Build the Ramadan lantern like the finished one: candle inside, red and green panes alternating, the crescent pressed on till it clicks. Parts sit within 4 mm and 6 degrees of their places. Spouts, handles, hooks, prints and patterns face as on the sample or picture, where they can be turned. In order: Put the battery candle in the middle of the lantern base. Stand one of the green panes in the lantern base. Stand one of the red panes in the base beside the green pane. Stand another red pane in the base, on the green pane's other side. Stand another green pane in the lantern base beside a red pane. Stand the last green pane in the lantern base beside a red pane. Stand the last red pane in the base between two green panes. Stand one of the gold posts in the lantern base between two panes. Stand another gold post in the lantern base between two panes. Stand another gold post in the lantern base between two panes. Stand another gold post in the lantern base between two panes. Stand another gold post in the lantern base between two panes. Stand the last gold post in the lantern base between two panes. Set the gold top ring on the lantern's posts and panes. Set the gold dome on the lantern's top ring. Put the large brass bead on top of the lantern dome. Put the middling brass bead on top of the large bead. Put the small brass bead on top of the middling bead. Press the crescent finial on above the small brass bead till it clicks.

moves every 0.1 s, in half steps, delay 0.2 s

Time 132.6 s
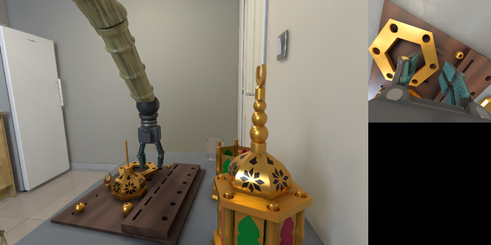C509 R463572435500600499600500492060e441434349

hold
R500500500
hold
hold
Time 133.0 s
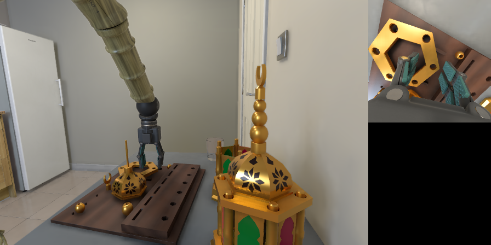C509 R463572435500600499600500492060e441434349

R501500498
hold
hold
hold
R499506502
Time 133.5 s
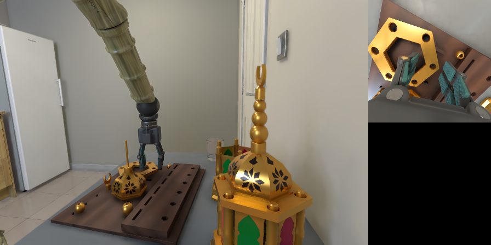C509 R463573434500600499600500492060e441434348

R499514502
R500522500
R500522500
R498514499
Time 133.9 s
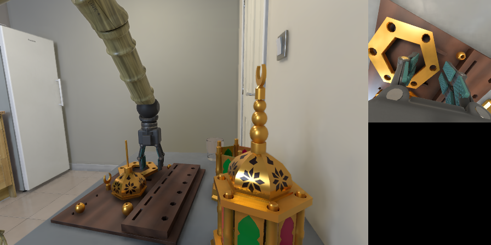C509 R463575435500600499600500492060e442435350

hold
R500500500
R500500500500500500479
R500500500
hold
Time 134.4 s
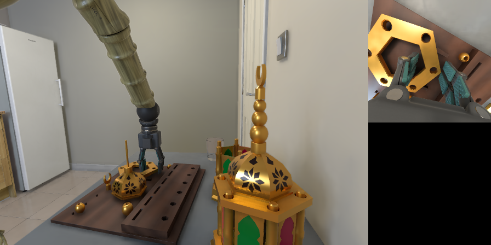C509 R463577435500600499600500492060e442436351

hold
hold
hold
hold
hold
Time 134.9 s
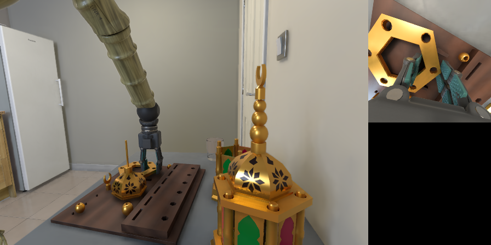C509 R463577435500600499600500492046e442436351

R499498502
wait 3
R500476500
R503454499
R515430493499496502500e497474461
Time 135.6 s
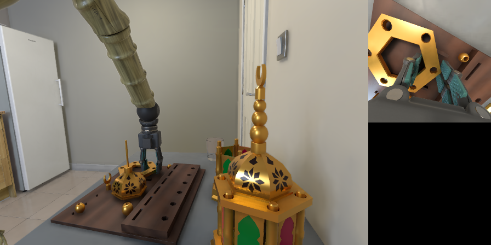C509 R463576435500600499600500492046e441435350

R533418484e501478448
R557420477499496502500e503484442
R571428474500494500500
R578438470500488500500
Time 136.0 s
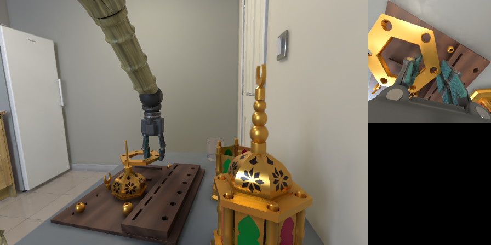C509 R470560432500600499600500495046e441430341

R583446468500484500500
R588454465500484500500
R591460464500486500500e520526462
R590462466500488500500
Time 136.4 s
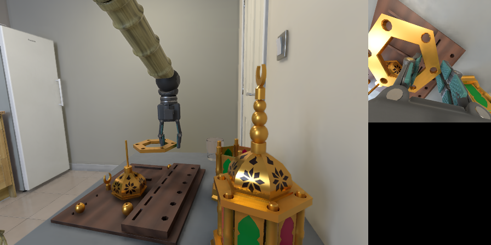C509 R489547425500600499600500506046e443431331

R592460467500490500500
R593460465500490500500
R591462464500490500500
R591464464500490500500e516530491
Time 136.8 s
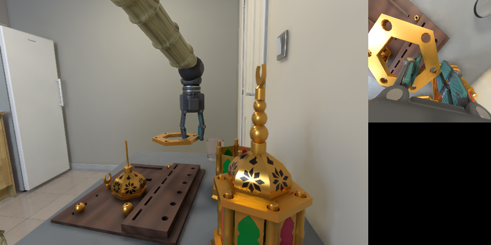C509 R509539417499600499599501514046e447437325

R592464467501488498500e518534498
R593466465501486498500e516534503
R593472465498484499500e516542514
R595484465498486499500e519550526
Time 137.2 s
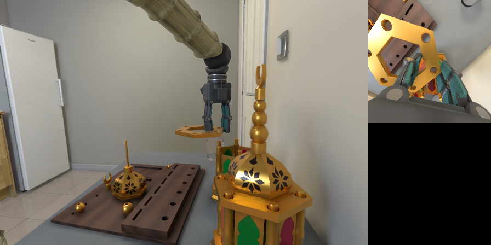C509 R530532409499600500597501524046e450444324

R590500466501490498500
R571522474501492498500
R548536483
R524538493498498499500
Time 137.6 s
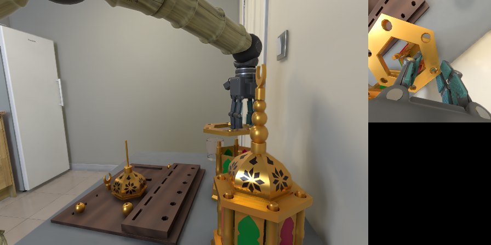C509 R549532401499600500595501533046e454456329

R507528498
R499514502
hold
hold
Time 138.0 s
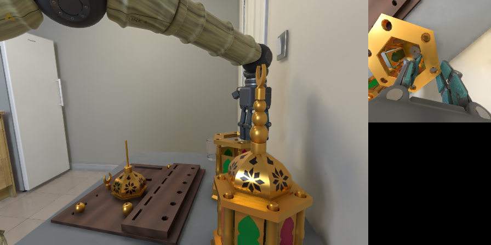C509 R553538400500600499594501533046e456461332

R497498501
hold
R498502499
R498508499
R498516499
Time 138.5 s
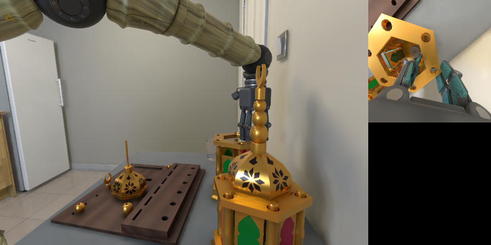C509 R552539400500600499594501533046e456461332

R498520499
R498522499
R500522500
R500514500
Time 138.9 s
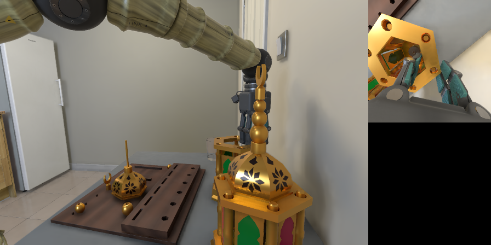C509 R552543400500600499594501533046e456462331

hold
R497498501500498500500
hold
hold
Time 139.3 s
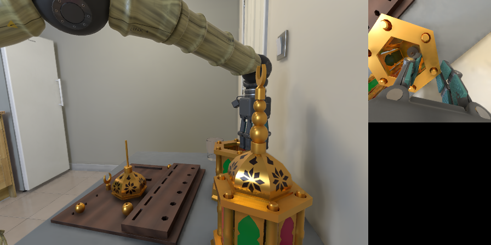C509 R552545400500600499594501534046e457463332

R500500500500500500510
R498500499500500500509
hold
hold
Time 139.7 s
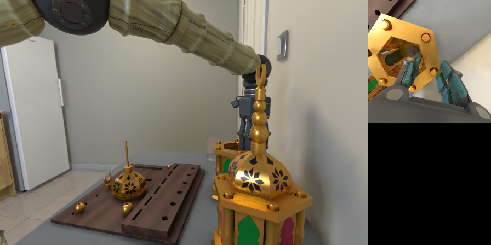C509 R552545400499600499594501534051e457464332

hold
hold
hold
hold
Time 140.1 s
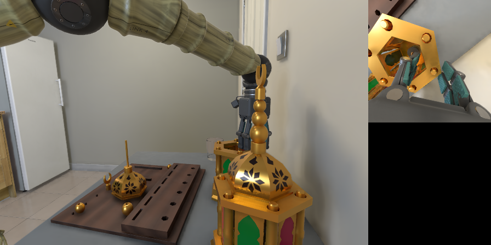C509 R552545400499600499594501534055e457463331

hold
hold
R499478502
R493454502
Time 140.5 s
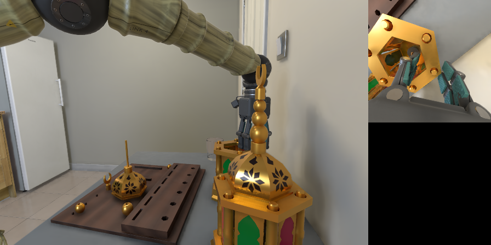C509 R552546400499600499594501534055e457463331

R468436500500502500500e487450470
R439432498e480430448
R417442496500502500500e473420438
R401456497500504500486e469420436
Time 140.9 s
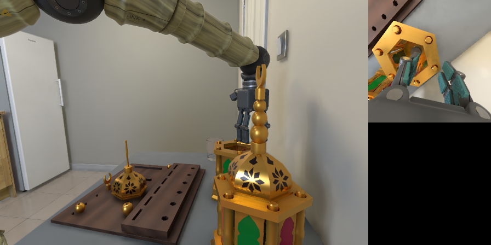C509 R548536400500600499594500533055e454453326

R394468499499506502500e467428438
R392474498501506503500
R391480496501506503500
R391482496499506502500
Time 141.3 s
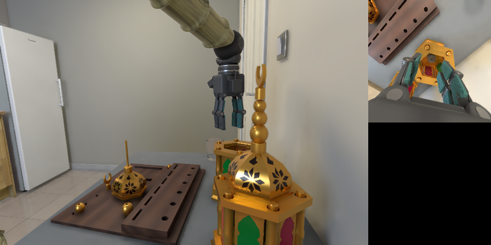C509 R526527399501600499595500530041e447436312

R391482498e466450458
R388482499499504504500e467456461
R391484498e466458465
R391484496499504502500e462456470
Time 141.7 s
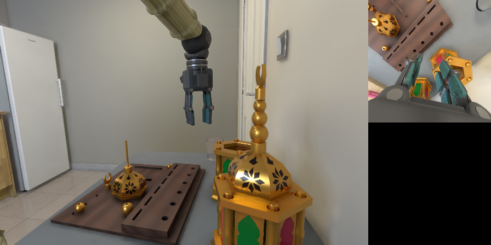C509 R503522399501600499596499527041e438424303

R389488497499506502500e463458472
R389494497501506503500
R392510498501506503500
R395530497499506502500e476474496
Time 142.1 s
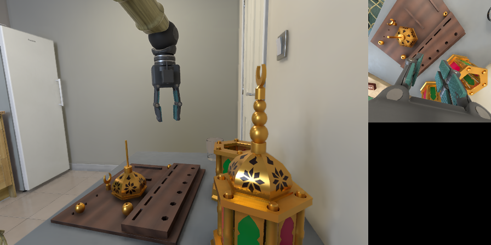C509 R479519398501600499597499523041e430415297

R408554497499506502500e492490506
R426574500e505500517
R448590499499502502500e517514529
R466598499
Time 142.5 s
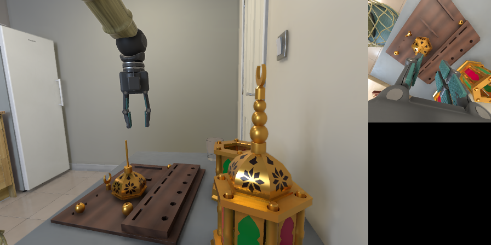C509 R458528397501600500598499519041e427411298

R483590500499502502500
R492574499
R497552501e521522520
R500534500
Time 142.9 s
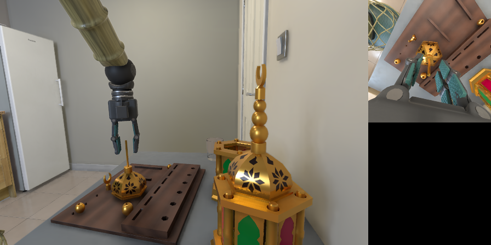C509 R451548397500600499598500518041e432416307

R500516500
hold
hold
hold
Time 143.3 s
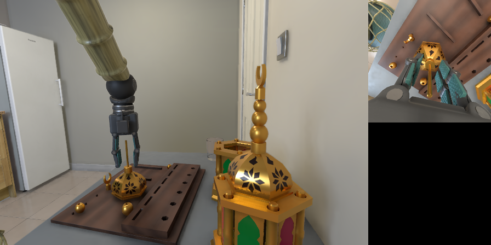C509 R451554397500600499598501518041e434418308

R500508500
R500514500
R499516502
R499516502
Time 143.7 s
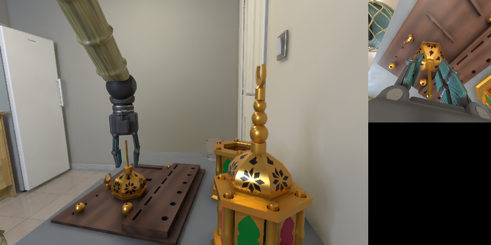C509 R451556397500600499598500518041e435418309

R500510500
hold
hold
R498500499500500500475
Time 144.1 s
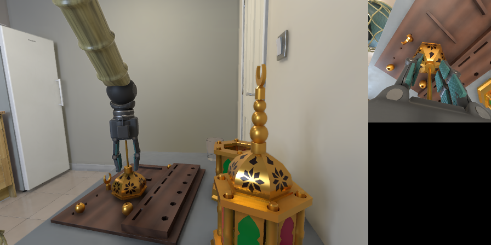C509 R451558397500600499598500518041e435419310

hold
hold
hold
hold
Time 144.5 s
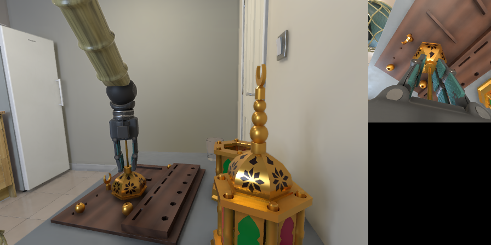C509 R451558397500600499598500518023e435419310

R500500500500500500493
R500500500500500500504
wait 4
R500478500
R504452501
R513426500e482480462
R525410500e480482455
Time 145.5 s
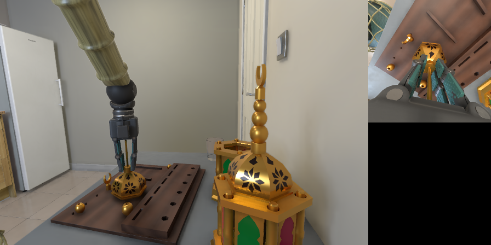C509 R451555397500600499598500518023e434417308

R549410500e483486458
R566418500500502500500e490494469
R581430499e499504478
R591440500
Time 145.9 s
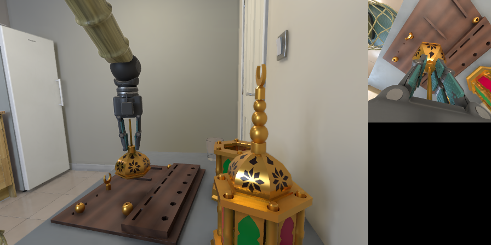C509 R459537397500600499598501518023e430414299

R597452500
R600460499
R603466498501502498500e522524510
R603468498e525528513
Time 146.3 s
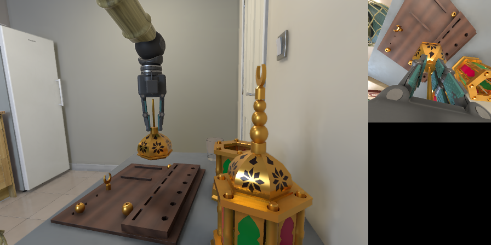C509 R480525396499600499599501517023e433417299

R603470498e524528521
R604470500e524528529
R604472500e526530535
R604474500e528534542
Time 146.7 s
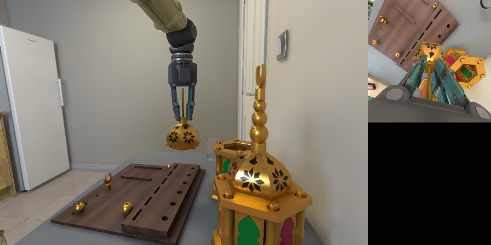C509 R503518395499600499599501516023e438424303

R604480498499502497500e528538546
R602490500
R587506501
R567520502
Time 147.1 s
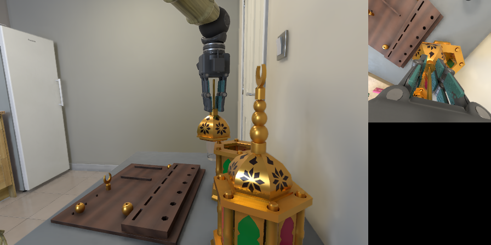C509 R526513395499600499599502515023e445433313

R540526501
R516524502
R502514501
hold
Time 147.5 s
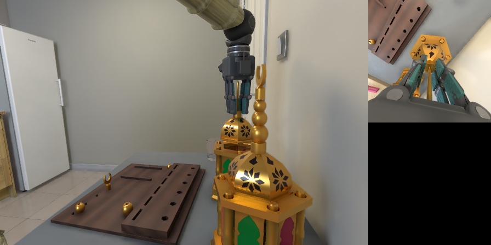C509 R538518395499600499599501515023e448440319

hold
hold
R499504502
R499508502
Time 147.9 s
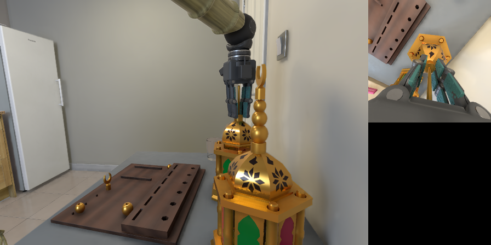C509 R539519395500600499599501515023e449440319

R499512502
R500512500
R498512499
R498510499
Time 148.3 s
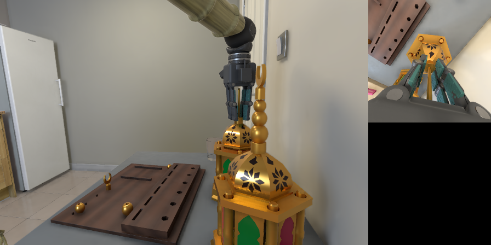C509 R539522395500600499599501515023e449441319

hold
hold
R499500502500500500510
hold
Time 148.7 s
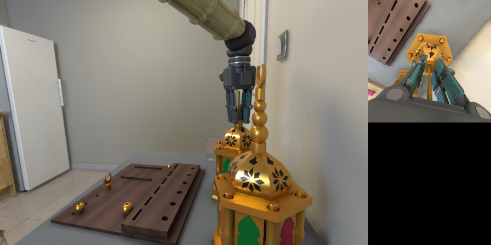C509 R539523395500600499599501515023e449441319

hold
hold
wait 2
R500478500500498500500e496498492
R500452500500496500500
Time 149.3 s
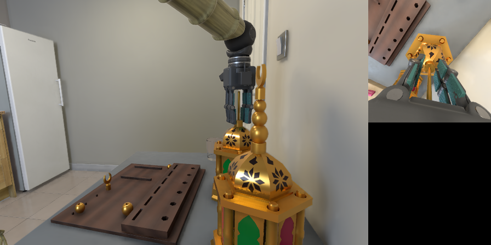C509 R539523395500600499599501515033e449441319

R498424499500492500500
R497404503500488500500
R497392501500488500500
R492394499500486500511e484470503
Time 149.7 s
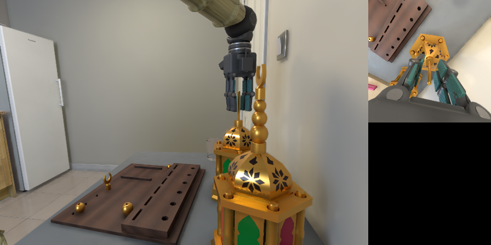C509 R539508395500600499598500521033e447437319

R473414493500482500500
R452444485500478500500
R435492479500474500500
R425540478499472502500
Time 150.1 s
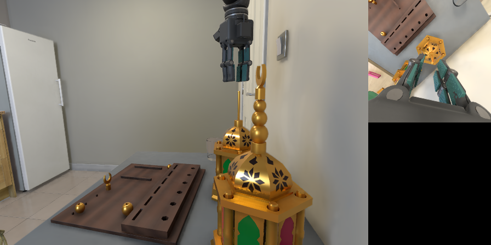C509 R533490394500600499594500534033e442428315

R423568477499472502500e489496422
R423574477499476502500e492504425
R419574478501478503500
R419572478501478503500
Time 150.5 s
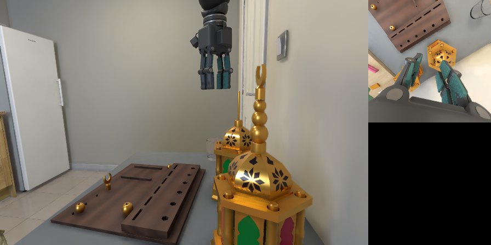C509 R516501389500600499585500552044e439426299

R421572479500478500500
R421574477500478500500e493512447
R421572479499478502500e496518450
R421572477499478502500
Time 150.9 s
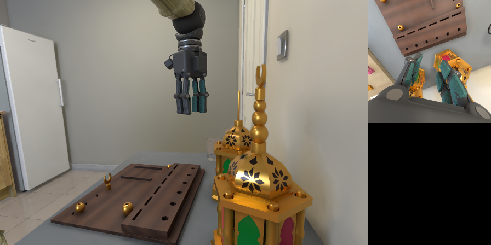C509 R499518384501600499575500566044e436427286

R421572479501476503500
R421572479501476503500
R421572477499478502500e500520468
R421572479499478502500e502522471
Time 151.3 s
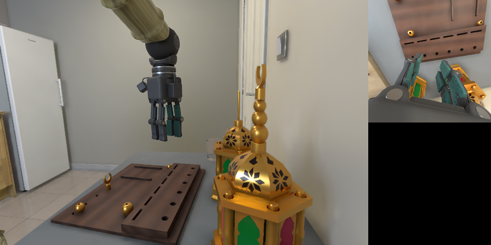C509 R481534379500600500562500578044e435430278

R423572477500476500500e502522475
R425572478500474500500e505522480
R434572481499476502500e510524489
R446572485499482502500e514526496
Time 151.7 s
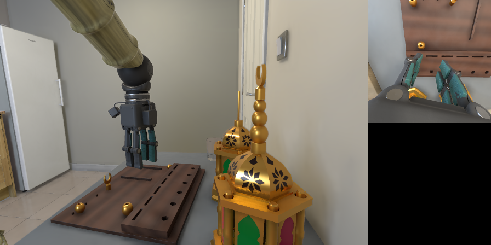C509 R464550374501600499546500589044e436434272

R459570490500488500500e516526503
R470566494500492500500
R484550497
R494536498499498502500
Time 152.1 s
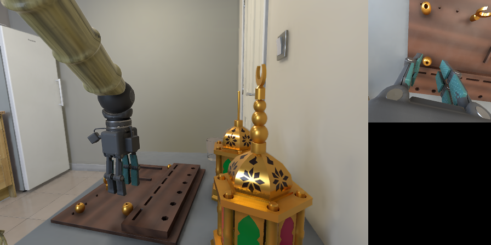C509 R455565371500600499537500593044e439440273

R498516499
hold
hold
hold
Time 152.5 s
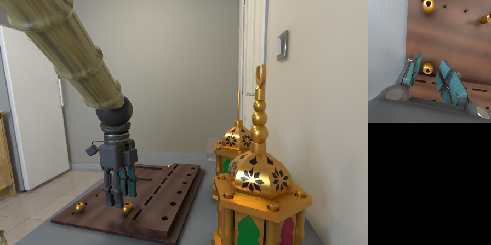C509 R454570371500600499536501593044e441442275

R502506501
R502514501
R500524500
R500528500e511518504
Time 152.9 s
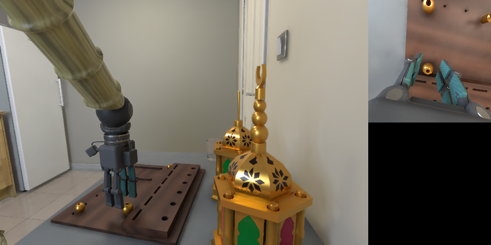C509 R454572371500600499536501593044e441442275

R499526502
R499520502
R498512499
R498502499501500498500
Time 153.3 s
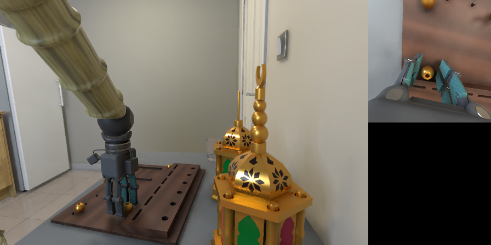C509 R454577371499600499536501593044e444446277

hold
R500498500500500500480
hold
hold
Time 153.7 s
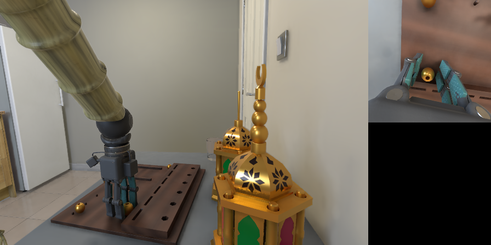C509 R454578371500600499536501593044e444446277

R499500502
hold
hold
hold
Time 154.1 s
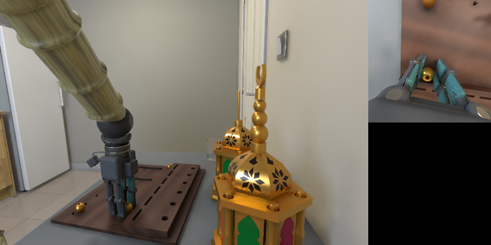C509 R454578371500600499536501593029e444446277

R500478500
R504454501
R517430506e479474480
R534416512e479474480
R551412518e482474490
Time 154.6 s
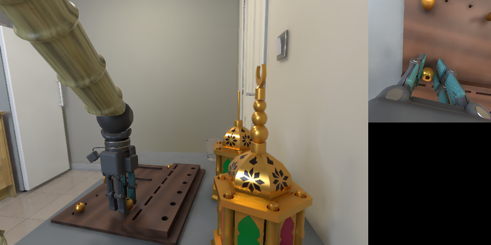C509 R455571371500600499536500593029e441441274

R563414520e487478500
R568420524
R574422526
R576426525
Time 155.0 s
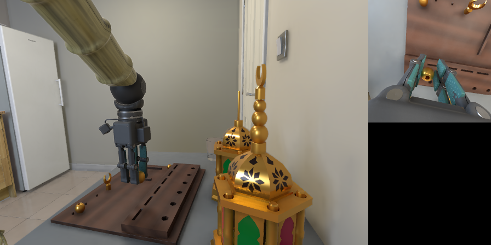C509 R467552375500600499536501593029e438436274

R576428525e503492520
R578428525e507496524
R578428525
R577428527
